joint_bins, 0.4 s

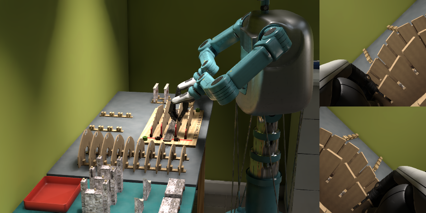R joints 53 41 -91 128 4 -94 99, 391 -145 78, 12 -1 -99, 98 -18 12, 0, tips 16 39 124, 24 53 126, 6 54 125. L joints 60 30 -94 115 9 -77 85, 429 55 71, 12 -2 -99, -98 18 -12, 0, tips 15 -39 124, 24 -54 125, 6 -54 125. Torso joints 369. Base. Camera 563 2150 817, -2 -95 -31, -100 3 0

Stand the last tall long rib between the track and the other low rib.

128 128 128 128 128 128 128 10 126 117 131 130 137 130 128 133 129 128 128 128 128 128 128 128 12 127 139 131 129 122 130 128 123 130 128 128 128 128
